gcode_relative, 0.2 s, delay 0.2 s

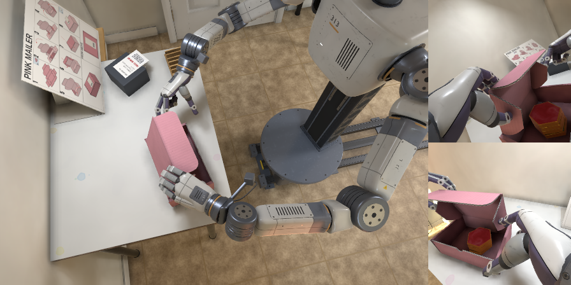R 607 -119 934, 18 67 -72, 98 -7 18, 95, tips 15 -9 124, 24 100 126, 6 103 126, -10 40 66, -22 39 59. L 701 81 977, 22 -64 -74, -47 60 -65, 55, tips 16 -12 125, 21 -83 126, 4 -82 125, -13 -82 121, -28 -84 109. Camera 717 344 1761, -18 -36 -92, -87 49 -2

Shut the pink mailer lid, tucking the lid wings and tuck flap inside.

T1 G91 G1 X-5.7 Y-1.3 Z-12.8 A0.0 B0.0 C1.2 S95.1
T2 G91 G1 X-15.1 Y0.8 Z-11.8 A-0.8 B-2.5 C-0.5 S54.0
T2 M100 (index) -0.1 1.1 -0.1
